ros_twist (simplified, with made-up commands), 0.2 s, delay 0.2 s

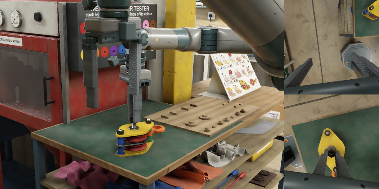R 592 101 113, 0 1 -100, 91 -41 0, 23. L 408 419 282, 0 0 -100, 0 -100 0, 128. Base. Camera -68 985 474, 56 -79 -25, -81 -58 2

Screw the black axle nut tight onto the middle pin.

right_twist: {linear: {x: 0.000, y: -0.002, z: -0.014}, angular: {x: 0.00, y: 0.00, z: 0.00}}
right_gripper: {position: 0.014}
left_twist: {linear: {x: 0.000, y: 0.000, z: 0.000}, angular: {x: 0.00, y: 0.00, z: 0.00}}
left_gripper: {position: 0.128}
cmd_vel: {linear: {x: 0.000, y: 0.000}, angular: {z: 0.00}}
